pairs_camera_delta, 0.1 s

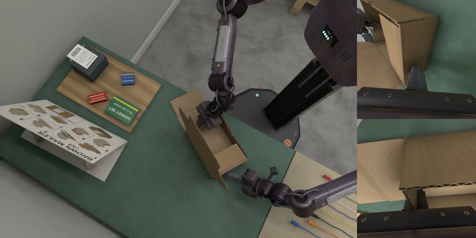R 83 30 1205, -44 48 76, 47 84 -26, 3. L 209 226 1103, -71 -20 67, 29 79 54, 0. Base. Camera 1974, 3 -30 -95

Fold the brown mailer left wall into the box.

R: position x=+1 y=+1 z=+8 rotation rx=+0.7 ry=-0.3 rz=+0.1 grip=-3 | L: position x=+4 y=+8 z=-5 rotation rx=+1.3 ry=-0.6 rz=+0.2 | base forward=+0 left=+0 turn_left=+0.0
